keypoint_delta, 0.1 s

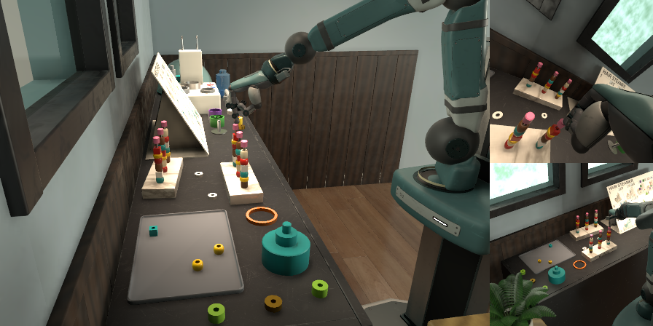R -18 292 984, -20 98 -4, -93 -18 33, 0, tips 21 44 80, 17 47 124, 6 44 74. Base. Camera 454, 0 39 92, 100 0 0

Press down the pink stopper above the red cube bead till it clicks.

R501513500502500500502500500t500500500i500500501m500500500 B500500500
